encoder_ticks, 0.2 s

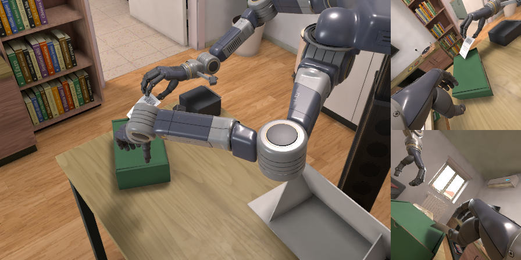R joints 14 68 -111 65 86 26 -8, 602 137 161, 46 63 -63, 38 50 78, 32, tips 16 27 123, 21 72 125, 4 76 125, -13 74 122, -28 76 109. L joints 78 82 -94 76 113 -57 -47, 504 401 175, 0 -7 -100, -80 59 -4, 50, tips 15 -14 124, 21 -79 126, 4 -80 125, -12 -80 122, -27 -82 109. Torso joints 586. Base. Camera 78 1048 903, 29 -70 -65, -93 -37 -1
2211,2818,785,2783,3029,2345,1960,32,16,27,123,21,72,125,4,76,125,-13,74,122,-28,76,109,2941,2976,984,2917,3331,1398,1508,50,15,-14,124,21,-79,126,4,-80,125,-12,-80,122,-27,-82,109,586,0,0,2048

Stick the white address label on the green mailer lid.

2214,2815,784,2785,3027,2347,1959,33,16,26,123,21,73,125,4,76,125,-13,74,122,-28,76,109,2941,2976,983,2917,3331,1398,1508,50,15,-14,124,21,-79,126,4,-79,125,-12,-80,122,-27,-82,109,586,0,0,2048
